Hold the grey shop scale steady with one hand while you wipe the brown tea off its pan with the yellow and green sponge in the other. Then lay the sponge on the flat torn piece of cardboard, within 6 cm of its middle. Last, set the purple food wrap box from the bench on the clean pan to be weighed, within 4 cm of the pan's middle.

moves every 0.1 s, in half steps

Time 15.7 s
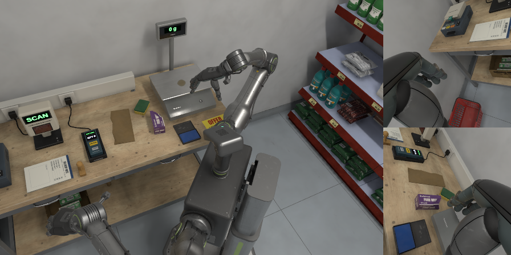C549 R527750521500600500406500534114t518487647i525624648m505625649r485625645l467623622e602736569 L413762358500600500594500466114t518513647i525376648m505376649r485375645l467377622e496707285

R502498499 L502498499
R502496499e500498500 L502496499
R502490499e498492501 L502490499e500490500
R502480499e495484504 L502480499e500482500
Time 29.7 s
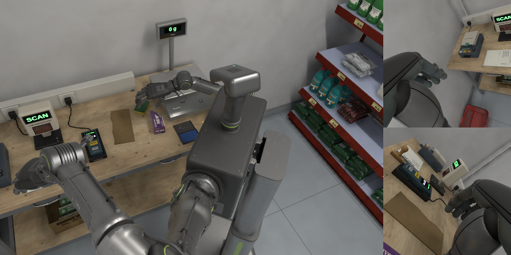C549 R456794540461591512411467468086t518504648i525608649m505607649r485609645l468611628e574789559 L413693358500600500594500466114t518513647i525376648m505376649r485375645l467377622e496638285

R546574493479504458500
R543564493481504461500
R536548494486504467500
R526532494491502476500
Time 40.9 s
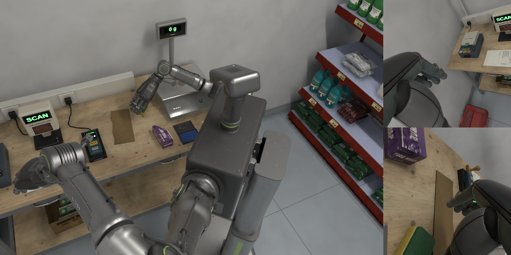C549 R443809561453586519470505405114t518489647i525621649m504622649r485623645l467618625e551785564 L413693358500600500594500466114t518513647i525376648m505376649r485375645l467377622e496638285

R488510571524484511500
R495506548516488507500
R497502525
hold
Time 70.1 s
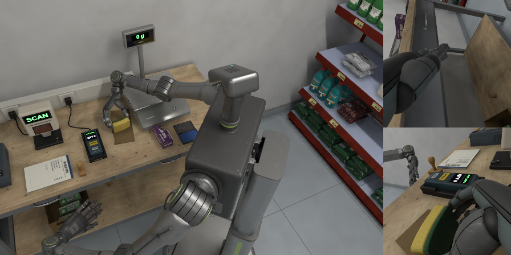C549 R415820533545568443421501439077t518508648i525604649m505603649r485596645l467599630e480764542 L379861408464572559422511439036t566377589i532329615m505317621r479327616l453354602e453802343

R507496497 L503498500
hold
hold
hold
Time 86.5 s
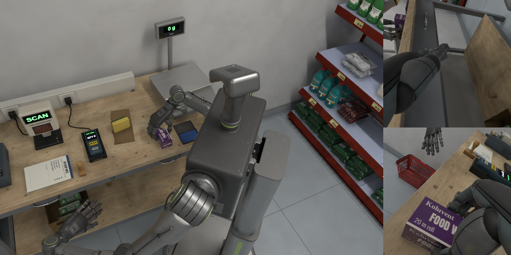C549 R475821514507599488414500449054t519519648i525591649m505591649r485590645l467592630e565808534 L379862409464572559422511439036t566377589i532329615m505317621r479327616l453354602e452802344

R503448503
R505428509t500521497m500494499
R506414529500500497500i500487498l500499500
R508410551499500496500
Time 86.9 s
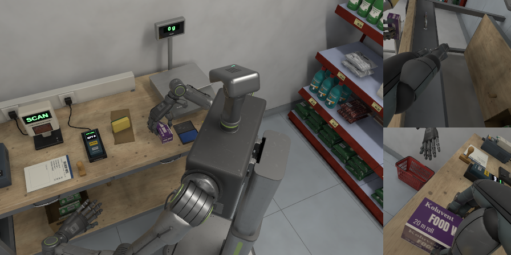C549 R475810516507599488414500449054t519518648i524589649m504589649r485588644l467588630e563803543 L379862409464572559422511439036t566377589i532329615m505317621r479327616l453354602e452802344

R511414576498500494500
R514420597
R514422610
R515422617497502500500
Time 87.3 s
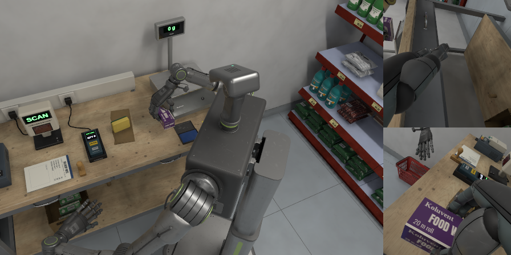C549 R477798532509599487414502449054t519518648i525589649m504589649r485588644l467588630e566783566 L379862409464572559422511439036t566377589i532329615m505317621r479327616l453354602e452802344

R511422622497504503500
R512424626497508505500
R513434634498512507500
R517444638499516508500t499522496r501496500
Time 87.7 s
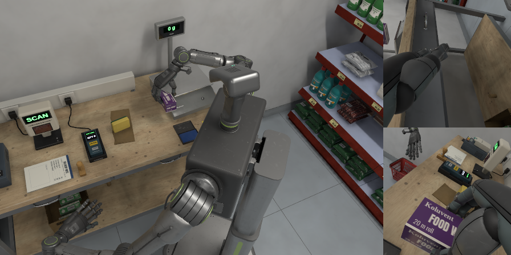C549 R478787552506599485412498453054t519518648i525589649m504589649r485588644l467588630e577755581 L379861409464572559422511439036t566377589i532329615m505317621r479327616l453354602e452802344

R521460643501518507500
R528474645499520506500
R533488646501524502500
R542498644503526500500
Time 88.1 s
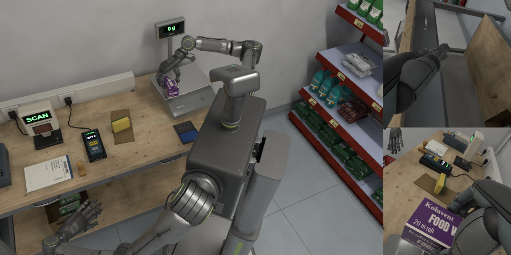C549 R482783575502599484407496463054t519517648i525589649m504589649r485588645l467588630e587734585 L379861409464572559422511439036t566377589i532329615m505317621r479327616l453354602e452802344

R549506640503526497500
R557510637505526496500
R561516626505524496500
R559520611505522496500
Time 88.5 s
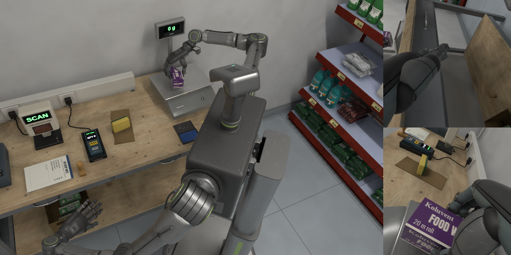C549 R489785595501599485403497475054t519517648i525589649m504589649r485588645l467588630e592723585 L379861409464572559422511439036t566377589i532329615m505317621r479327616l453354602e452802344

R548528585505516496500
R535532556502512496500
R522536531
R513538513
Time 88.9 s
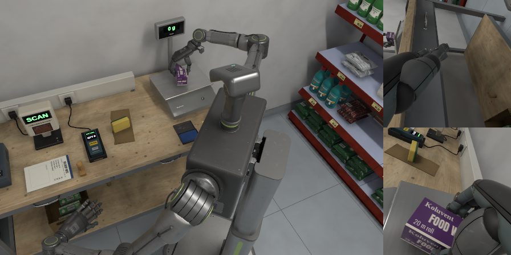C549 R496791607502599485402499482054t518517648i525589649m504589649r485588645l467588630e594724585 L379861409464573559422510439036t566377589i532329615m505317621r479327616l453354602e452802344

R505532503
R503524497
R502512496503500500500
hold
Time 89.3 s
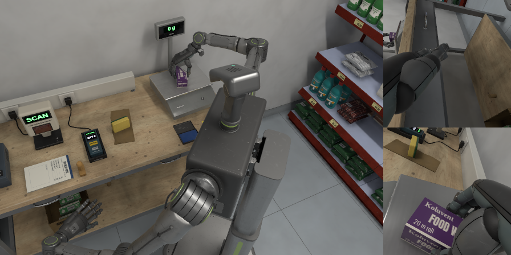C549 R496795608502599486402499483054t519517648i525589649m504589649r485588645l467588630e593730584 L379861409464573559422510439036t566377589i532329615m505317621r479327616l453354602e452802344

hold
hold
hold
hold
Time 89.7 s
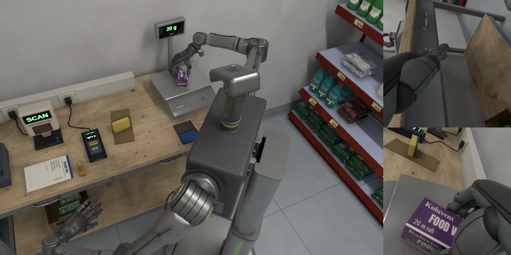C549 R496795608502599486402499483054t519517648i525589649m504589649r485588645l467588630e594730584 L379861409464572559422510439036t566377589i532329615m505317621r479327616l453354602e452802344

hold
R502496496
hold
hold
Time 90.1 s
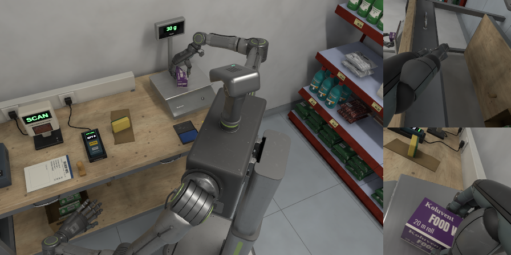C549 R496795607502599486402499483054t518517648i525589649m504589649r485588645l467588630e594730584 L379861409464573559422510439036t566377589i532329615m505317621r479327616l453354602e452802344

Rt499515498i500492499m501496499r500497499
Rt500503500i500498500m500499500r500499500
Rt500499500i500501500m500501500r500501500l500501500
hold
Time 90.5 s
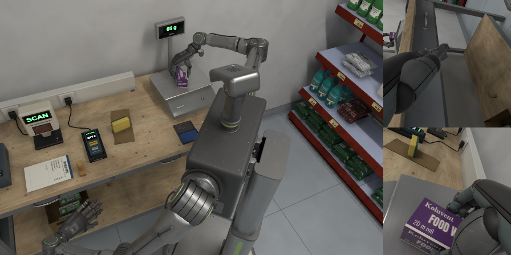C549 R496795607502599486402499483057t519515648i525590649m504590649r485589645l467588630e594729584 L379861409464573559422510439036t566377589i532329615m505317621r479327616l453354602e452802344

Ri500501500m500501500r500501500l500502500
Rt500500499i500501500m500501500r500502500l500502500
Rt500497500i500504500m500504500r500504500l500504500
Rt500494500i500508500m500508500r500510500l500510500
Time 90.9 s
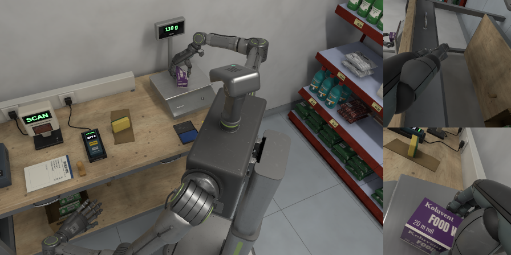C549 R496795607502599486402499483063t519513648i525594649m504593649r485592645l467592630e594729584 L379861409464572559422510439036t566377589i532329615m505317621r479327616l453354602e452802344

Rt499492500i500510500m500510500r500512500l500515500
Rt499492500i500511500m500511500r500512500l500513499
Rm500508500r500508500l500508499
Rt500498500l500504499
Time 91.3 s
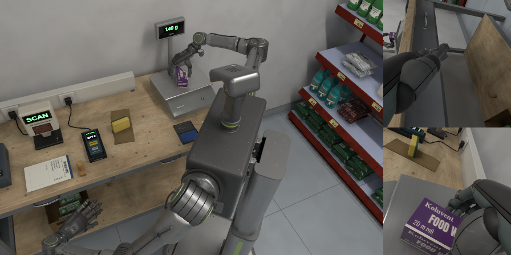C549 R496795607502599486402499483082t518505648i525605650m504605649r485606645l467607629e594729584 L379861409464573559422510439036t566377589i532329615m505317621r479327616l453354602e452802344

hold
hold
R502494496
R502486496
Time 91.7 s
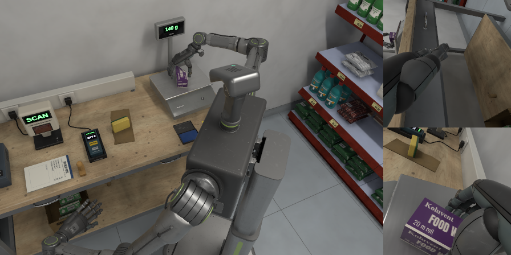C549 R496795607502599486402499483084t518505648i525606650m504606649r485607645l467609629e594729584 L379861409464572559422510439036t566377589i532329615m505317621r479327616l453354602e452802344

R502472496
R503452497
R501436494
R499422486
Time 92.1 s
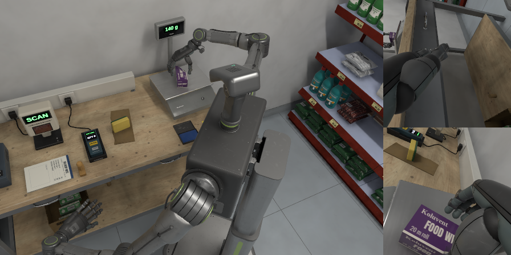C549 R496788607502599487401499483084t518505648i525606650m504606649r485607645l467609629e594723585 L379861409464572559422510439036t566377589i532329615m505317621r479327616l453354602e452802344

R492418471
R481420451
R476428435
R470438424
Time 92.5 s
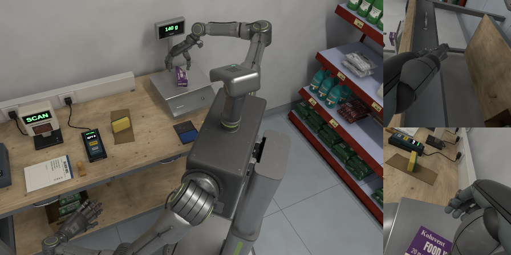C549 R493776600502599487402500483084t518505648i525606650m504606649r485607645l467609629e593707585 L379861409464572559422510439036t566377589i532329615m505317621r479327616l453354602e452802344

R471448426
R477460436
R485472453
R493484472
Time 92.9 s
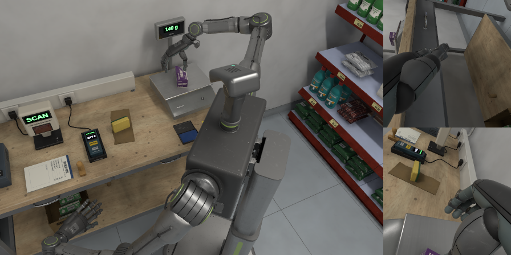C549 R488771592502599487402500483084t518505648i525606650m504606649r485607645l467609629e591697585 L379861409464572559422510439036t566377589i532329615m505317621r479327616l453354602e452802344

hold
hold
hold
hold
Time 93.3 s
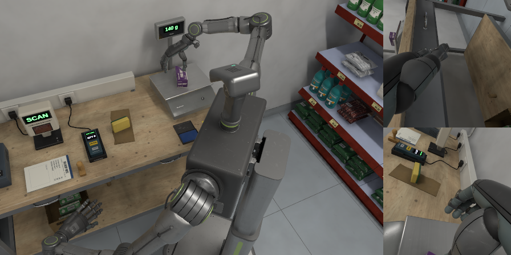C549 R488770590502599486402499483084t518505648i525606650m504606649r485607645l467609629e591696585 L379861409464573559422510439036t566377589i532329615m505317621r479327616l453354602e452802344

hold
hold
R506494495
hold
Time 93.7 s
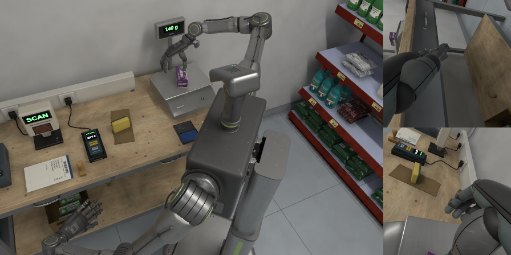C549 R488770590502599486402499483084t518505648i525606650m504606649r485607645l467609629e591696585 L379861409464572559422510439036t566377589i532329615m505317621r479327616l453354602e452802344

hold
hold
hold
hold
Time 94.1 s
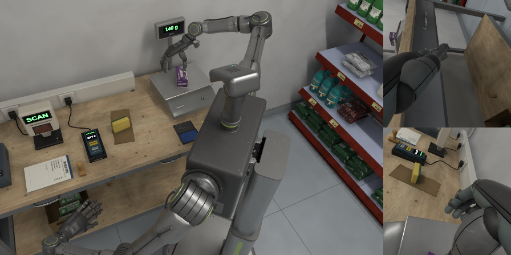C549 R488770590502599486402499483084t518505648i525606650m504606649r485607645l467609629e591695584 L379861409464572559422510439036t566377589i532329615m505317621r479327616l453354602e452802344

hold
hold
hold
hold
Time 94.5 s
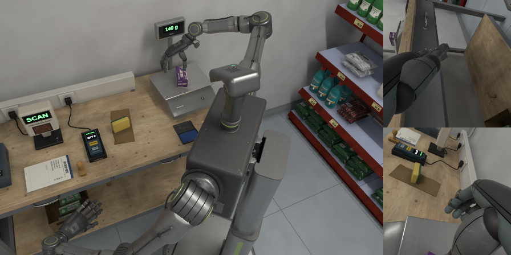C549 R488770590502599486402499483084t518505648i525606650m504606649r485607645l467609629e591695584 L379861409464572559422510439036t566377589i532329615m505317621r479327616l453354602e452802344

hold
hold
hold
hold
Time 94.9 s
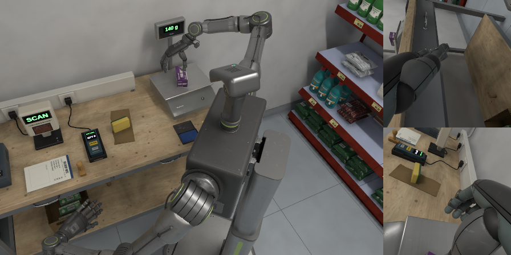C549 R488770590502599486402499483084t518505648i525606650m504606649r485607645l467609629e591695584 L379861409464573559422510439036t566377589i532329615m505317621r479327616l453354602e452802344

hold
hold
hold
hold
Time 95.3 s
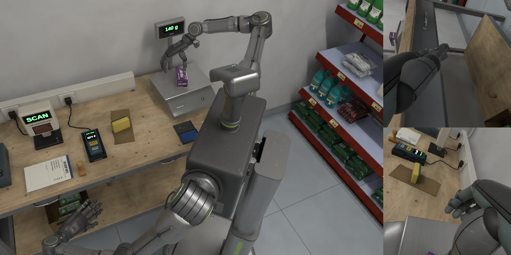C549 R488770590502599486402499483084t518505648i525606650m504606649r485607645l467609629e591695584 L379861409464573559422510439036t566377589i532329615m505317621r479327616l453354602e452802344

done
